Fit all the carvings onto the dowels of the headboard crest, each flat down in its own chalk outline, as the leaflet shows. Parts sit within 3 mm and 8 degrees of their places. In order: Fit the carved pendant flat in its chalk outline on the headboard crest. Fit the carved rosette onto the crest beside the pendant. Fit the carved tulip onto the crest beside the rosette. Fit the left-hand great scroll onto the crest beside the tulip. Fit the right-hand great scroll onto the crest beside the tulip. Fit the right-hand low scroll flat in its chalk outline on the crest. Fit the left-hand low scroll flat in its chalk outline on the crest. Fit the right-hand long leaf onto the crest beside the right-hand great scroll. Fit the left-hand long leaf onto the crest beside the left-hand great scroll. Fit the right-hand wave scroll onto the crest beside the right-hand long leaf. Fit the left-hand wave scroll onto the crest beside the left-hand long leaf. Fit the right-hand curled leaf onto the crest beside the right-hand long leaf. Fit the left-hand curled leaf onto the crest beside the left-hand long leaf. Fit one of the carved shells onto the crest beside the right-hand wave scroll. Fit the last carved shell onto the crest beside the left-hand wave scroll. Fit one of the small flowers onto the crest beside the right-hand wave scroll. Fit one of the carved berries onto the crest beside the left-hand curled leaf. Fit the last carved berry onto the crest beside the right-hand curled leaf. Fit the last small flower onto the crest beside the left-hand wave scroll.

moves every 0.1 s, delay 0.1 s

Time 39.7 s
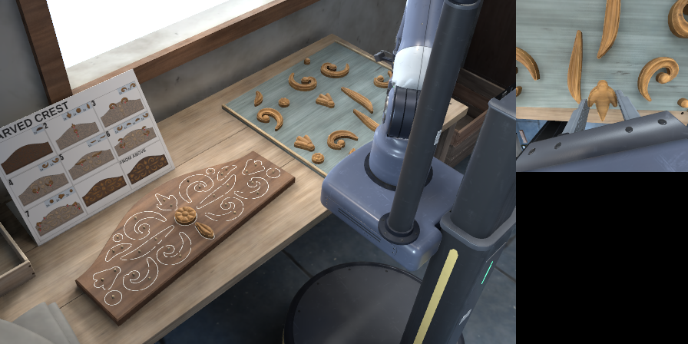C545 R600768588500600501537499593051e596630558

R448497472499471501500
R444500470500469501500
R445500470500469501500
R443500469500468500500
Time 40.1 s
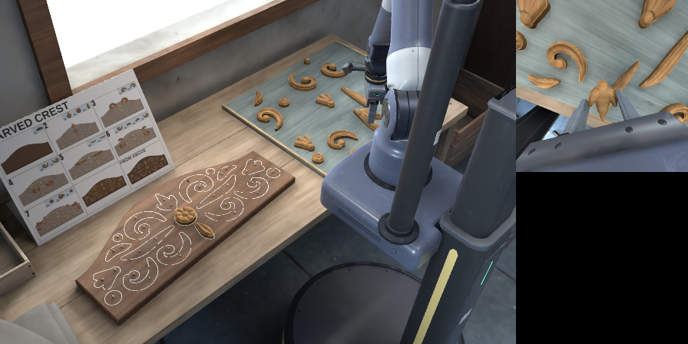C545 R577767575500600500492500600051e580627554

R444500469500469500500
R443500469500469501500
R444500470499469501500
R444500470499469501500
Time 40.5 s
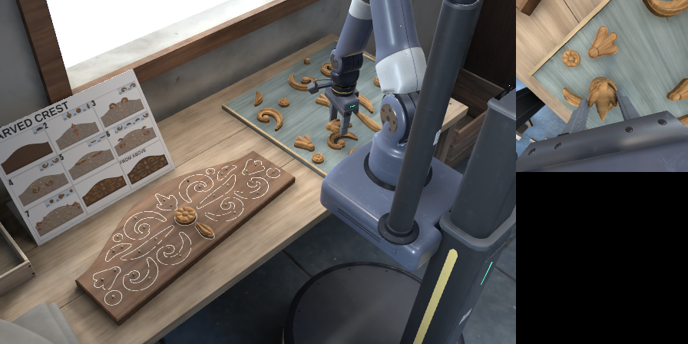C545 R553767562501600500448500585051e561626547

R443500469500468501500
R443500469500469501500
R443500470499469501500
R444500470499469501500
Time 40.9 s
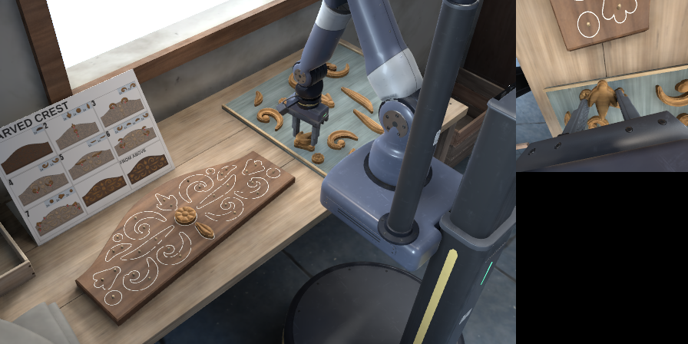C545 R528768548500600500415500552051e544627535

R444499470499468501500
R444499470499469501500
R444500470500469501500
R443500470500469500500
